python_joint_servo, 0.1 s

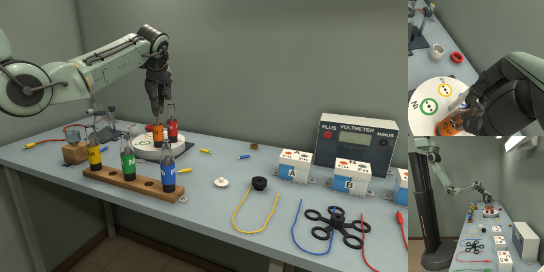R joints 6 19 89 25 -78 -39, 678 35 175, 2 3 -100, 83 56 4, 14, tips 20 38 148, 32 72 150, 8 70 149, -13 52 67. Torso joints 787. Base. Camera 20 -583 427, 78 51 -37, 54 -84 -1
arm.servo_j([0.113, 0.333, 1.552, 0.442, -1.360, -0.681])
arm.gripper.move(0.014)
arm.move_thumb(0.020, 0.038, 0.148)
arm.move_index(0.032, 0.072, 0.150)
arm.move_middle(0.008, 0.070, 0.149)
arm.move_ring(-0.013, 0.052, 0.067)
torso.move(0.787)
base.move(0.000, 0.000, 0.000)

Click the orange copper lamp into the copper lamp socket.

arm.servo_j([0.112, 0.334, 1.554, 0.441, -1.363, -0.680])
arm.gripper.move(0.001)
arm.move_thumb(0.023, 0.067, 0.137)
arm.move_index(0.028, 0.058, 0.145)
arm.move_middle(0.007, 0.058, 0.143)
